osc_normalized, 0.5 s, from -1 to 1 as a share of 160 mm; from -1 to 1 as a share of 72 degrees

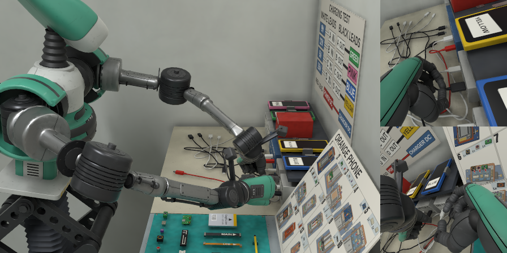R 588 -30 115, -4 96 -29, 100 3 -3, 6, tips 17 31 106, 18 62 108, 6 43 74, -10 40 66, -21 39 60. L 620 115 37, 36 9 -93, 22 -97 0, 0, tips 15 -43 106, 19 -55 108, 6 -44 67, -10 -42 57, -22 -41 52. Base. Camera 503 -1185 714, -8 93 -36, 100 8 -2

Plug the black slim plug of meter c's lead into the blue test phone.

[0.000, 0.000, 0.000, 0.000, 0.000, 0.000, 0.86, 0.000, 0.000, 0.000, 0.000, 0.000, 0.000, 0.000, 0.000, 0.000, 0.000, 0.000, 0.000, 0.000, 0.000, 0.000, 0.000, 0.000, 0.000, 0.000, 0.000, 0.000, 0.86, -0.001, 0.056, 0.000, -0.009, -0.039, 0.011, 0.000, 0.005, 0.016, 0.001, 0.001, 0.020, -0.001, -0.004, 0.018, 0.000, 0.000, 0.000]
